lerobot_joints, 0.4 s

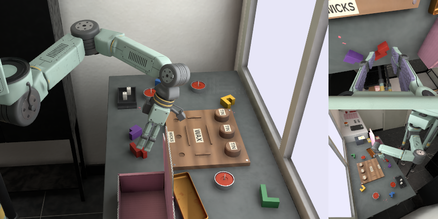R joints -46 95 90 113 65 99 -42, 577 -79 822, -40 3 -92, -41 -90 15, 43. Torso joints 607. Base. Camera 237 -954 1672, 33 72 -61, 91 -42 0
{"j1.pos": -45.7, "j2.pos": 94.5, "j3.pos": 89.7, "j4.pos": 112.9, "j5.pos": 64.8, "j6.pos": 99.0, "j7.pos": -42.4, "grip.pos": 36, "t1.pos": 606.9, "forward.pos": 0.0, "left.pos": 0.0, "turn_left.pos": 0.0}

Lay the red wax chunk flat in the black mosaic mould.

{"j1.pos": -41.5, "j2.pos": 98.1, "j3.pos": 96.3, "j4.pos": 103.5, "j5.pos": 54.8, "j6.pos": 100.0, "j7.pos": -49.5, "grip.pos": 36, "t1.pos": 605.7, "forward.pos": 0.0, "left.pos": 0.1, "turn_left.pos": 0.0}
